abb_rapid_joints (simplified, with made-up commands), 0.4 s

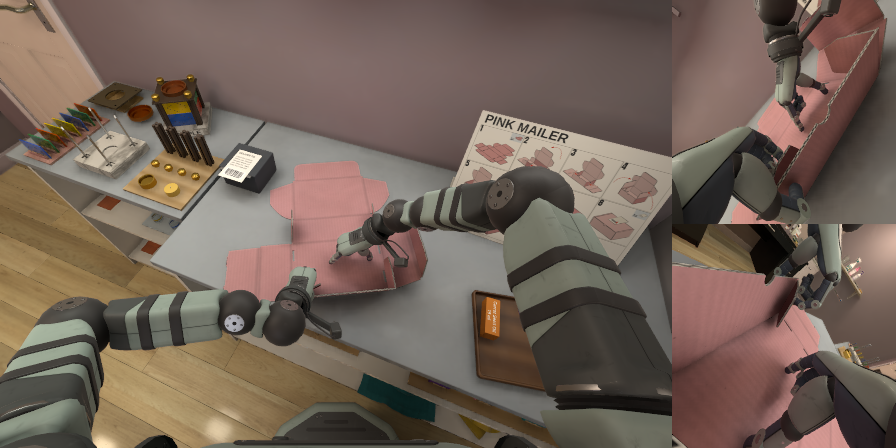R joints 94 6 21 70 -19 -25 -93, 512 -34 11, 9 2 -100, -9 100 1, 60, tips 12 -11 102, 13 86 105, 5 37 62, -9 34 55. L joints 50 38 90 123 18 80 -76, 412 58 52, 18 -2 -98, -98 11 -18, 18, tips 13 -13 91, 15 -51 92, 5 -36 62, -8 -34 56. Torso joints 767. Base. Head 0 54. Camera 121 0 711, 58 0 -81, 0 -100 0
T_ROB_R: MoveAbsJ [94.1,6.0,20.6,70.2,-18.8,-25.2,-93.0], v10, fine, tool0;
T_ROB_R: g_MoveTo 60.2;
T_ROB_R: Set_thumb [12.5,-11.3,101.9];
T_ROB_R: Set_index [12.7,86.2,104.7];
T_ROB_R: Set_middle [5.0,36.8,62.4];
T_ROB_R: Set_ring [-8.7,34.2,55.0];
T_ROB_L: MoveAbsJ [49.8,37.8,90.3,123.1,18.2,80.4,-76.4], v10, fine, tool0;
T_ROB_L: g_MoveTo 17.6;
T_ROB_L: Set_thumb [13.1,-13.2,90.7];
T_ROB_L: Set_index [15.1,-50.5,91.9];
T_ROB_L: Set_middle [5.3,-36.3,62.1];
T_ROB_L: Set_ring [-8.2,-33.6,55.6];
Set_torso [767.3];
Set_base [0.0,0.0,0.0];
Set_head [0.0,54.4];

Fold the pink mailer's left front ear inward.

T_ROB_R: MoveAbsJ [91.7,5.6,20.5,67.9,-18.4,-25.4,-93.1], v30, fine, tool0;
T_ROB_R: g_MoveTo 45.2;
T_ROB_R: Set_thumb [14.1,-5.5,103.0];
T_ROB_R: Set_index [13.6,73.4,106.7];
T_ROB_R: Set_middle [4.7,36.9,61.6];
T_ROB_R: Set_ring [-8.7,34.1,54.4];
T_ROB_L: MoveAbsJ [49.2,36.4,90.2,122.9,17.7,82.5,-75.9], v20, fine, tool0;
T_ROB_L: g_MoveTo 3.5;
T_ROB_L: Set_thumb [14.1,-24.2,88.7];
T_ROB_L: Set_index [16.8,-43.4,88.7];
T_ROB_L: Set_middle [5.3,-36.4,57.4];
T_ROB_L: Set_ring [-8.2,-33.6,52.6];
Set_torso [766.2];
Set_base [0.0,-0.2,0.0];
